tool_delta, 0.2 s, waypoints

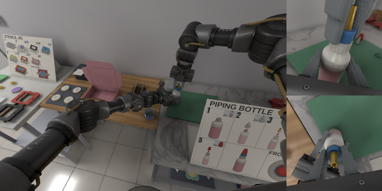R 196 461 503, 0 100 0, 92 0 -40, 28. L 201 523 505, 88 26 39, 40 0 -91, 46. Camera 593, 0 72 69, 100 0 0

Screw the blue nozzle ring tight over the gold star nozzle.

R500500498500500500511 L500500500500500500518
